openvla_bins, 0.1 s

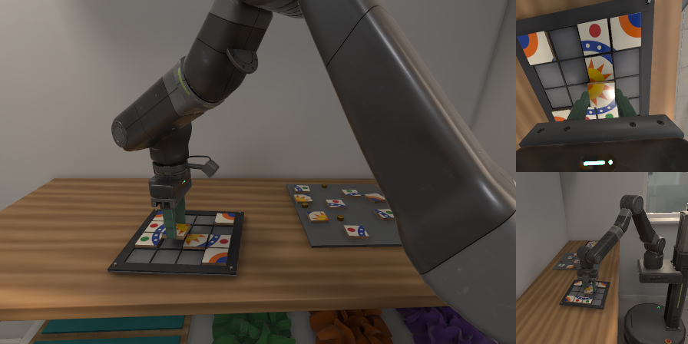R -182 120 629, -2 94 34, -9 34 -94, 47. Base. Camera 387, 3 -94 -34

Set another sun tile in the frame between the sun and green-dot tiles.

126 131 129 128 123 127 88 128 128 128
